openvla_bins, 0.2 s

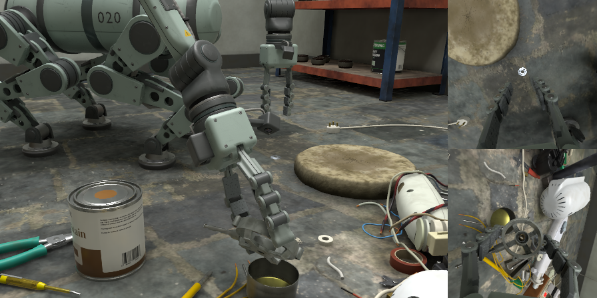R 52 112 514, 37 91 -20, 24 -30 -92, 90. L 138 -104 1076, 1 97 26, -93 11 -35, 46. Camera 361, 1 -95 -31

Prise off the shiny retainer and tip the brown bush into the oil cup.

128 130 127 128 130 131 178 128 128 128 128 128 128 100
